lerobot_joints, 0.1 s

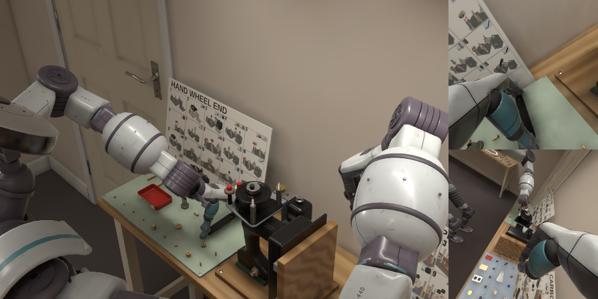R joints 126 66 -77 90 117 -94 -53, 675 -411 1179, -2 -16 -99, 11 98 -17, 0, tips 21 49 152, 25 66 155, 9 55 85. L joints 118 41 -118 111 37 -61 95, 726 119 789, 1 0 -100, -100 -4 -1, 119, tips 22 14 152, 34 -130 154, 9 -130 154. Torso joints 424. Base. Camera -111 -908 1948, 53 63 -56, 75 -67 -4
{"right_j1.pos": 126.0, "right_j2.pos": 66.0, "right_j3.pos": -76.9, "right_j4.pos": 90.3, "right_j5.pos": 116.6, "right_j6.pos": -94.5, "right_j7.pos": -53.0, "right_grip.pos": 0, "right_thumb_x.pos": 21.1, "right_thumb_y.pos": 48.8, "right_thumb_z.pos": 152.4, "right_index_x.pos": 25.3, "right_index_y.pos": 65.5, "right_index_z.pos": 154.8, "right_middle_x.pos": 8.7, "right_middle_y.pos": 54.6, "right_middle_z.pos": 85.0, "left_j1.pos": 118.2, "left_j2.pos": 41.0, "left_j3.pos": -117.6, "left_j4.pos": 111.1, "left_j5.pos": 37.1, "left_j6.pos": -60.9, "left_j7.pos": 94.8, "left_grip.pos": 100, "left_thumb_x.pos": 21.7, "left_thumb_y.pos": 13.5, "left_thumb_z.pos": 152.0, "left_index_x.pos": 33.8, "left_index_y.pos": -130.1, "left_index_z.pos": 153.6, "left_middle_x.pos": 8.8, "left_middle_y.pos": -130.0, "left_middle_z.pos": 154.5, "t1.pos": 424.4, "forward.pos": 0.0, "left.pos": 0.0, "turn_left.pos": 0.0}

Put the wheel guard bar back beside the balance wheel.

{"right_j1.pos": 126.0, "right_j2.pos": 66.0, "right_j3.pos": -76.9, "right_j4.pos": 90.3, "right_j5.pos": 116.6, "right_j6.pos": -94.5, "right_j7.pos": -53.0, "right_grip.pos": 0, "right_thumb_x.pos": 21.1, "right_thumb_y.pos": 51.3, "right_thumb_z.pos": 151.7, "right_index_x.pos": 25.5, "right_index_y.pos": 63.4, "right_index_z.pos": 154.0, "right_middle_x.pos": 8.7, "right_middle_y.pos": 54.3, "right_middle_z.pos": 85.5, "left_j1.pos": 118.2, "left_j2.pos": 41.0, "left_j3.pos": -117.6, "left_j4.pos": 111.1, "left_j5.pos": 37.0, "left_j6.pos": -60.9, "left_j7.pos": 94.9, "left_grip.pos": 97, "left_thumb_x.pos": 21.7, "left_thumb_y.pos": 9.5, "left_thumb_z.pos": 153.0, "left_index_x.pos": 33.8, "left_index_y.pos": -122.1, "left_index_z.pos": 154.6, "left_middle_x.pos": 8.8, "left_middle_y.pos": -125.0, "left_middle_z.pos": 154.5, "t1.pos": 424.4, "forward.pos": 0.0, "left.pos": 0.2, "turn_left.pos": 0.0}
